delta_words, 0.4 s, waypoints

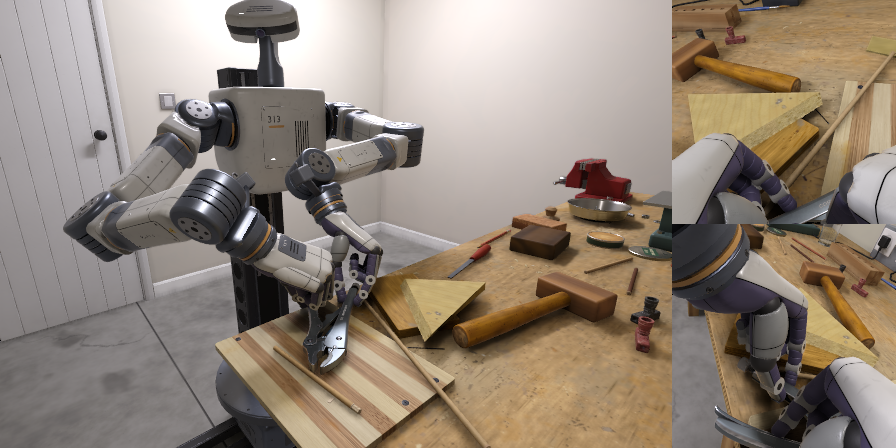R -42 283 520, 5 94 34, 100 -5 -2, 2, tips 15 34 124, 16 58 126, 6 44 67, -9 40 59, -21 40 53. L 19 285 534, -16 90 -40, -97 -7 23, 2, tips 16 -34 124, 17 -59 125, 6 -44 66, -9 -40 59, -21 -40 54. Base. Camera 308, 0 29 96, 100 2 0

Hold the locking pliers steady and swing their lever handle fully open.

R left 30 near 2 ccw 12 close 1t502517494i502483494m500500496r499502498l500501498 L up 1 ccw 1 close 2t502483494i502517493m500499496r499498498l500498497 B500500500
